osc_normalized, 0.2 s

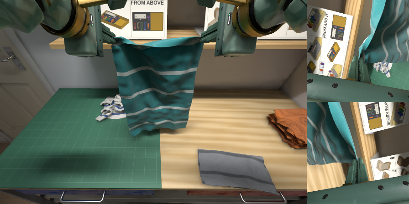R 499 -133 1266, 85 17 -50, 51 -1 86, 2. L 501 108 1264, 84 -18 -51, -51 2 -86, 2. Base. Head 0 43. Camera 153 -1 1368, 73 0 -68, 0 -100 0

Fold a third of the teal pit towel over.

[0.000, 0.000, 0.000, 0.000, 0.000, 0.000, 0.94, 0.000, 0.000, 0.000, 0.000, 0.000, 0.000, 0.94, 0.001, -0.067, 0.000, 0.000, 0.000]
